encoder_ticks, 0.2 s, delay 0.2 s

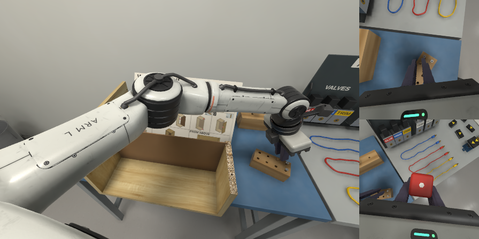R joints 108 73 -82 113 -104 100 -115, 480 -423 276, 43 -26 -86, -50 -86 0, 42. L joints 90 -16 -101 50 96 -57 2, 535 -221 75, 19 -38 -91, -89 -45 0, 16. Torso joints 395. Base. Camera 149 27 502, 70 24 -68, 33 -94 0
3279,2883,1114,3336,867,3188,742,42,3075,1870,901,2619,3143,1402,2075,16,395,0,0,2048

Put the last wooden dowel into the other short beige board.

3278,2885,1114,3340,866,3187,745,32,3068,1864,863,2612,3165,1433,2072,0,397,0,0,2048
